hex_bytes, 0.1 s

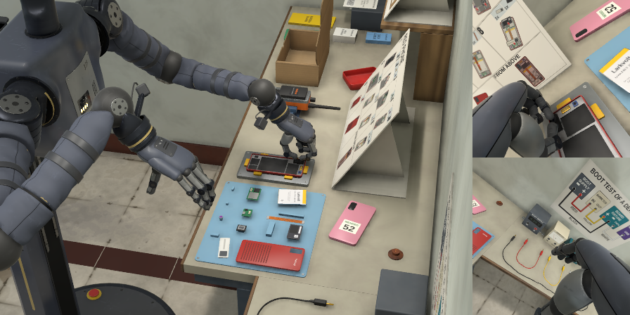R -145 973 1154, 0 100 0, 97 0 -24, 96, tips 15 -12 123, 21 106 124, 4 106 125, -13 107 122, -28 104 102. L 122 1319 1688, 0 100 0, -97 0 24, 0, tips 18 -35 106, 19 -55 108, 6 -44 74, -10 -40 66, -21 -39 59. Base. Camera 1339, -2 61 79, 100 4 0

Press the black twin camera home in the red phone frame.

8008008008008008000008008008008008008008008008008008008008008008007FE7FF811800800800FFF7FF7EC801800800800800800800800800800800800800800800800
